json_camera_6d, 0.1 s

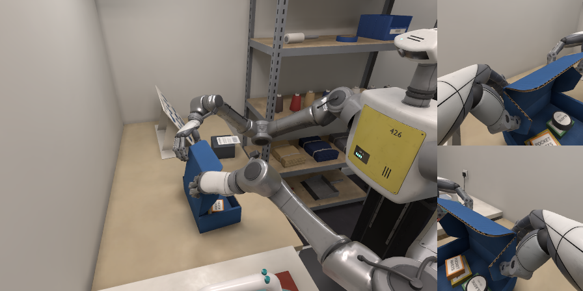R -105 42 948, 19 98 0, -74 14 -66, 41, tips 14 23 134, 25 79 135, 6 79 135, -11 79 131. L -34 142 782, -18 47 86, 98 19 10, 39, tips 14 -23 134, 25 -80 135, 7 -79 135, -11 -79 131. Base. Camera 700, 0 -86 -51
{"right": {"position": [-0.105, 0.042, 0.948], "rotation": [0.648, -0.121, -0.752, -0.738, 0.142, -0.660], "gripper": 0.041, "thumb": [0.014, 0.023, 0.134], "index": [0.025, 0.079, 0.135], "middle": [0.006, 0.079, 0.135], "ring": [-0.011, 0.079, 0.131]}, "left": {"position": [-0.034, 0.142, 0.782], "rotation": [0.118, -0.862, 0.493, 0.977, 0.189, 0.097], "gripper": 0.039, "thumb": [0.014, -0.023, 0.134], "index": [0.025, -0.080, 0.135], "middle": [0.007, -0.079, 0.135], "ring": [-0.011, -0.079, 0.131]}, "base": [0.000, 0.000, 0.000]}

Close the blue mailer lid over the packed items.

{"right": {"position": [-0.093, 0.048, 0.956], "rotation": [0.706, -0.087, -0.703, -0.704, 0.029, -0.710], "gripper": 0.038, "thumb": [0.014, 0.024, 0.134], "index": [0.025, 0.078, 0.135], "middle": [0.006, 0.080, 0.135], "ring": [-0.011, 0.080, 0.131]}, "left": {"position": [-0.023, 0.146, 0.791], "rotation": [0.177, -0.829, 0.531, 0.943, 0.298, 0.151], "gripper": 0.038, "thumb": [0.014, -0.025, 0.134], "index": [0.025, -0.078, 0.135], "middle": [0.007, -0.079, 0.135], "ring": [-0.011, -0.079, 0.131]}, "base": [0.000, 0.000, 0.000]}
